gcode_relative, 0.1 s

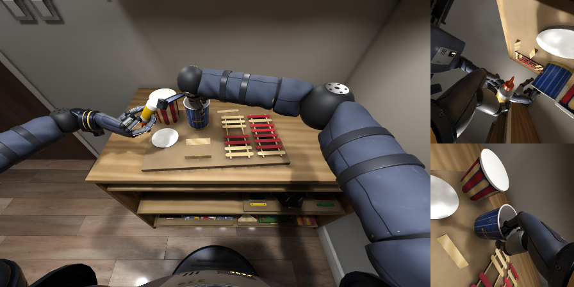R 624 67 124, 14 -31 -94, 91 41 0, 5, tips 15 35 124, 24 55 126, 6 56 125, -10 40 66, -22 39 60. L 522 226 193, 64 -75 16, 66 65 38, 29, tips 15 -23 125, 24 -67 125, 6 -69 126, -10 -43 55, -22 -42 50. Base. Head 1 50. Camera 127 2 521, 64 1 -77, 2 -100 0

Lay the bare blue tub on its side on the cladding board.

T1 G91 G1 X0.0 Y0.0 Z0.0 A0.0 B0.0 C0.0 S0.0
T1 M100 (thumb) 0.0 1.2 0.0
T1 M100 (middle) 0.0 -1.6 0.0
T2 G91 G1 X0.0 Y0.0 Z0.0 A0.0 B0.0 C0.0 S14.5
